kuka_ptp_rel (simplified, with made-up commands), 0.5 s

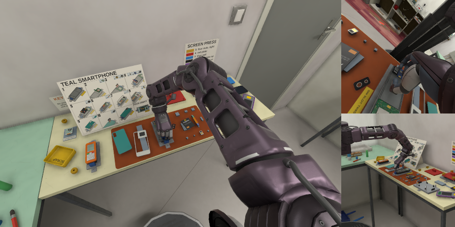R joints 94 12 -146 60 148 -81 -158, 470 -138 32, 0 0 -100, -100 1 0, 17, tips 14 19 91, 14 60 92, 5 36 62, -9 34 55, -18 33 50. Torso joints 615. Base. Head -20 49. Camera 125 -29 583, 62 -23 -75, -34 -94 0

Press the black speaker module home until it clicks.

PTP_REL {A1 -1.71, A2 4.32, A3 2.67, A4 -2.39, A5 5.10, A6 0.22, A7 9.43}
GRIP(17.4)
